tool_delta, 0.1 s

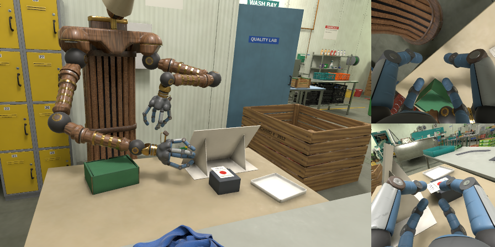R 59 532 1186, 100 9 -3, -9 83 -56, 44, tips 0 -32 177, 32 0 177, 0 32 177, -30 0 177. L -160 457 1457, -23 97 10, 91 18 36, 72, tips 0 46 179, 45 0 179, 0 -46 179, -46 0 179. Base. Camera 682, 2 29 96, 100 -5 0

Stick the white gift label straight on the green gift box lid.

R483510541499501500497t500504499i494500498m500495498r506500498 L500500500t500499499i500500500m501500500r500501500 B500500500
